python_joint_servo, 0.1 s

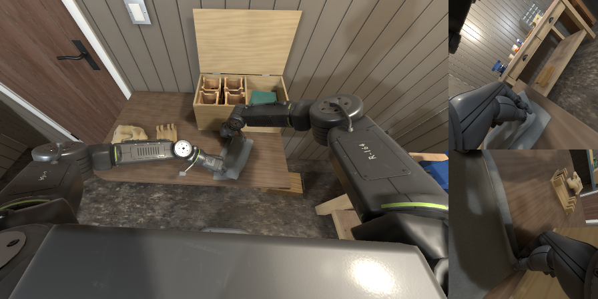R joints 82 10 -118 69 79 -38 -31, 584 -11 21, 38 -37 -85, 3 92 -39, 0, tips 15 36 106, 20 42 105, 6 39 106, -8 36 47, -18 35 43. L joints 57 44 -97 101 119 -29 -87, 384 28 19, 9 -34 -94, 26 91 -31, 0, tips 10 -37 105, 19 -41 105, 4 -43 107, -9 -36 47, -18 -35 43. Torso joints 757. Base. Head 3 57. Camera 124 5 613, 54 3 -84, 5 -100 0
right.servo_j([1.431, 0.172, -2.065, 1.196, 1.387, -0.655, -0.535])
right.gripper.move(0.000)
right.move_thumb(0.015, 0.036, 0.106)
right.move_index(0.020, 0.042, 0.105)
right.move_middle(0.006, 0.039, 0.106)
right.move_ring(-0.008, 0.036, 0.047)
right.move_little(-0.018, 0.035, 0.043)
left.servo_j([1.001, 0.766, -1.694, 1.771, 2.079, -0.503, -1.518])
left.gripper.move(0.000)
left.move_thumb(0.010, -0.037, 0.105)
left.move_index(0.019, -0.041, 0.105)
left.move_middle(0.004, -0.043, 0.107)
left.move_ring(-0.009, -0.036, 0.047)
left.move_little(-0.018, -0.035, 0.043)
torso.move(0.757)
base.move(0.000, 0.000, 0.000)
head.move(0.051, 1.002)

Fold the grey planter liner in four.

right.servo_j([1.431, 0.172, -2.065, 1.195, 1.388, -0.655, -0.535])
right.move_thumb(0.015, 0.059, 0.097)
right.move_index(0.016, 0.030, 0.100)
right.move_middle(0.003, 0.029, 0.100)
right.move_ring(-0.009, 0.036, 0.047)
right.move_little(-0.018, 0.034, 0.043)
left.servo_j([1.000, 0.766, -1.694, 1.770, 2.080, -0.503, -1.519])
left.move_thumb(0.014, -0.050, 0.100)
left.move_index(0.018, -0.035, 0.102)
left.move_middle(0.004, -0.037, 0.102)
left.move_ring(-0.009, -0.036, 0.048)
left.move_little(-0.018, -0.034, 0.043)
